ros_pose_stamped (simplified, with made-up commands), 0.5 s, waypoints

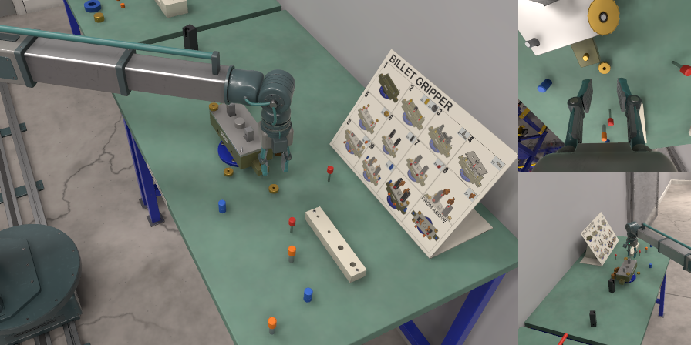R 724 -537 91, 0 0 -100, 97 -26 0, 37. Base. Camera 273 -1321 1027, 32 61 -73, 89 -46 0
pose: {position: {x: 0.7239, y: -0.5369, z: 0.0905}, orientation: {x: -0.793, y: -0.609, z: -0.003, w: 0.000}}
gripper: {position: 0.0370}
base: {forward: 0.0000, left: 0.0000, turn_left: 0.000}

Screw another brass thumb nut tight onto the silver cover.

pose: {position: {x: 0.7236, y: -0.5367, z: 0.0185}, orientation: {x: -0.792, y: -0.611, z: 0.001, w: -0.003}}
base: {forward: 0.0000, left: 0.0001, turn_left: 0.000}
